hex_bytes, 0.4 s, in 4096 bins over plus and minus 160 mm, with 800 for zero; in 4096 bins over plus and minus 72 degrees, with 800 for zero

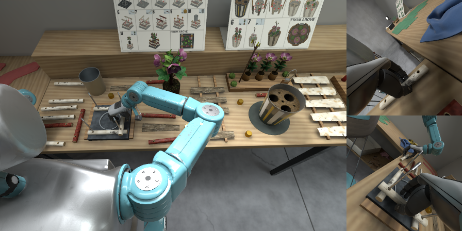R -247 729 411, -4 100 2, -100 -3 -1, 29, tips 15 24 124, 21 68 126, 3 68 125. L -615 769 316, -1 100 -4, 2 4 100, 16, tips 15 -32 124, 22 -63 126, 4 -64 125. Base. Camera 787, 0 86 51, 100 1 0

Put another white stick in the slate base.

7ED8283DC800800800B4B80080080080080080080C7FE80073283B4817FF7F9743FD1800800800800800800800800800800800800
